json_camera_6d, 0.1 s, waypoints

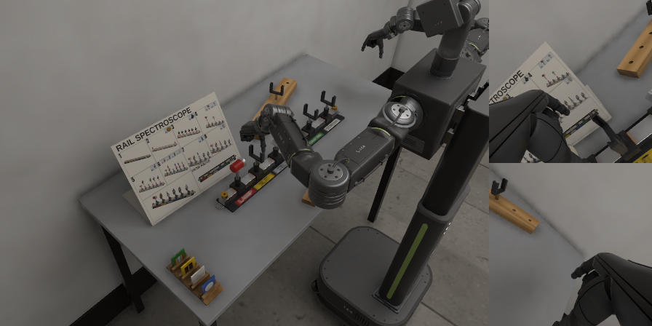R 547 -476 1748, 1 71 71, -73 -48 48, 51, tips 13 -4 105, 12 83 106, 6 36 62, -8 34 55, -18 32 50. L 29 -66 1361, 0 70 71, 74 48 -47, 52, tips 13 4 105, 13 -83 106, 5 -37 61, -8 -34 52, -18 -34 48. Base. Camera 1113, -1 -71 -71
{"right": {"position": [0.547, -0.476, 1.748], "rotation": [-0.679, 0.521, -0.517, -0.734, -0.475, 0.485], "gripper": 0.051, "thumb": [0.013, -0.004, 0.105], "index": [0.012, 0.083, 0.106], "middle": [0.006, 0.036, 0.062], "ring": [-0.008, 0.034, 0.055], "little": [-0.018, 0.032, 0.050]}, "left": {"position": [0.029, -0.066, 1.361], "rotation": [0.674, -0.526, 0.519, 0.739, 0.481, -0.472], "gripper": 0.052, "thumb": [0.013, 0.004, 0.105], "index": [0.013, -0.083, 0.106], "middle": [0.005, -0.037, 0.061], "ring": [-0.008, -0.034, 0.052], "little": [-0.018, -0.034, 0.048]}, "base": [0.000, 0.000, 0.000]}

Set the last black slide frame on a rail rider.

{"right": {"position": [0.547, -0.476, 1.748], "rotation": [-0.676, 0.519, -0.523, -0.737, -0.478, 0.479], "gripper": 0.051, "thumb": [0.013, -0.005, 0.105], "index": [0.013, 0.082, 0.105], "middle": [0.006, 0.037, 0.062], "ring": [-0.008, 0.034, 0.055], "little": [-0.018, 0.032, 0.049]}, "left": {"position": [0.022, -0.066, 1.343], "rotation": [0.669, -0.525, 0.526, 0.743, 0.473, -0.473], "gripper": 0.051, "thumb": [0.013, 0.004, 0.105], "index": [0.013, -0.083, 0.106], "middle": [0.005, -0.037, 0.062], "ring": [-0.008, -0.033, 0.056], "little": [-0.017, -0.033, 0.051]}, "base": [0.000, 0.000, 0.000]}
